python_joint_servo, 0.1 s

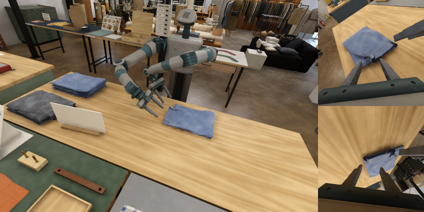R joints 73 29 -76 77 -62 69 -27, 657 -14 922, -19 72 -67, -86 21 47, 67. L joints 101 -15 -117 97 -83 107 -19, 488 -8 922, 23 70 -67, 84 -49 -22, 67. Torso joints 683. Base. Camera 1477 195 1617, -77 -20 -61, -31 95 8
right.servo_j([1.282, 0.507, -1.332, 1.350, -1.090, 1.196, -0.472])
right.gripper.move(0.067)
left.servo_j([1.770, -0.255, -2.040, 1.685, -1.450, 1.872, -0.334])
left.gripper.move(0.067)
torso.move(0.683)
base.move(0.000, 0.000, 0.000)

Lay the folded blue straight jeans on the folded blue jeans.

right.servo_j([1.270, 0.541, -1.348, 1.400, -1.074, 1.143, -0.299])
left.servo_j([1.751, -0.272, -2.046, 1.647, -1.450, 1.894, -0.531])
